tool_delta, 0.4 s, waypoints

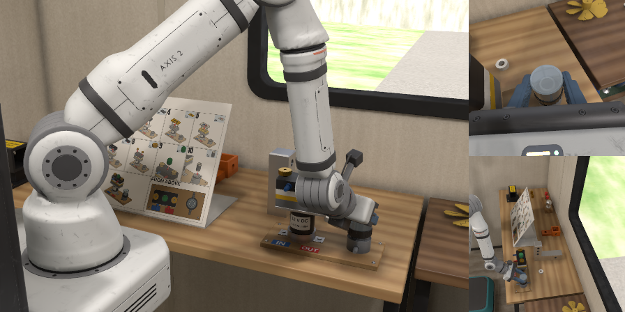R 267 477 1004, 52 54 66, 79 1 -62, 45. Base. Camera 566, 0 33 94, 100 -1 0

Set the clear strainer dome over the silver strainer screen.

R497500502499499499489 B500500500
